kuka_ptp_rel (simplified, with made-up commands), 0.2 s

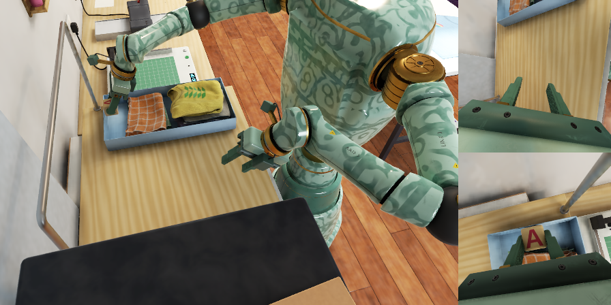R joints 71 34 -64 75 75 -90 73, 653 -267 83, 47 -7 -88, -16 -99 0, 39. L joints 87 65 -84 136 85 -70 -18, 424 164 168, 46 -41 -79, -76 28 -59, 50. Torso joints 392. Base. Camera 649 605 795, -27 -58 -76, -91 41 1

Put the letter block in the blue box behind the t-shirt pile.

R: PTP_REL {A1 -0.55, A2 0.15, A3 -0.17, A4 0.61, A5 -0.48, A6 0.29, A7 0.48}
R: GRIP(31.1)
